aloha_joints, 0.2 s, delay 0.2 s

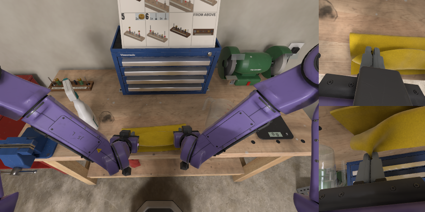R joints 125 14 36 137 -123 -74 161, 431 -98 970, 70 2 -71, -3 100 0, 6. L joints 124 20 34 142 -127 -77 160, 412 120 970, 70 -3 -72, -5 -100 0, 6. Torso joints 832. Base. Head 0 52. Camera 125 0 1541, 61 0 -79, 0 -100 0
[2.164, 0.355, 0.588, 2.475, -2.221, -1.346, 2.790, 0.06, 2.175, 0.244, 0.623, 2.385, -2.153, -1.288, 2.803, 0.06, 0.832, 0.000, 0.000, 0.000, -0.001, 0.908]

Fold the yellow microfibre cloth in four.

[1.885, 0.404, 0.569, 2.455, -2.412, -1.562, 2.857, 0.07, 1.911, 0.280, 0.608, 2.368, -2.287, -1.534, 2.914, 0.08, 0.832, 0.000, 0.000, 0.000, -0.001, 0.908]
